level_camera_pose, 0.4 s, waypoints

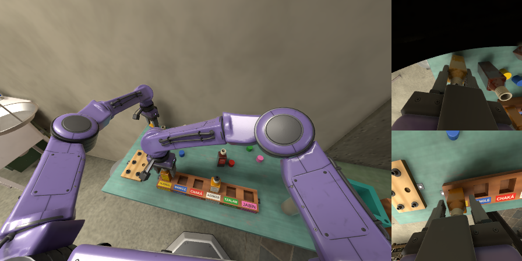R -128 531 265, 0 100 0, 97 0 -23, 58. L -250 537 559, 0 100 0, 82 0 -57, 39. Base. Head 5 46. Camera 1360, 0 72 69, 100 0 0
R468633316500600500597500477058 L437634390500600500582500443039 B500500500 E500500

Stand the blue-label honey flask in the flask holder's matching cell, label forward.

R468630316500600500597500477060 L437632390500600500582500443030 E501500
